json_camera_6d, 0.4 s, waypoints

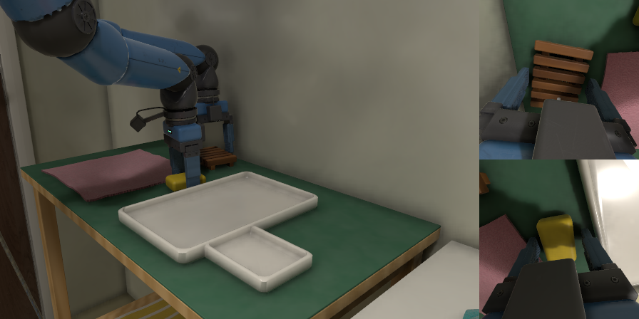R -116 40 886, 4 95 31, 50 25 -83, 70. L -72 -23 1047, 8 98 18, -86 16 -49, 94. Base. Camera 322, 0 -95 -30
{"right": {"position": [-0.116, 0.040, 0.886], "rotation": [0.866, -0.186, 0.465, 0.499, 0.254, -0.828], "gripper": 0.070}, "left": {"position": [-0.072, -0.023, 1.047], "rotation": [0.506, 0.121, -0.854, -0.859, 0.158, -0.487], "gripper": 0.094}, "base": [0.000, 0.000, 0.000]}

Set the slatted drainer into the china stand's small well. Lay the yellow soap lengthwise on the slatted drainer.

{"right": {"position": [-0.116, 0.040, 0.886], "rotation": [0.866, -0.187, 0.465, 0.499, 0.255, -0.828], "gripper": 0.036}, "left": {"position": [-0.072, -0.023, 1.047], "rotation": [0.507, 0.122, -0.853, -0.859, 0.158, -0.488], "gripper": 0.068}, "base": [0.000, 0.000, 0.000]}
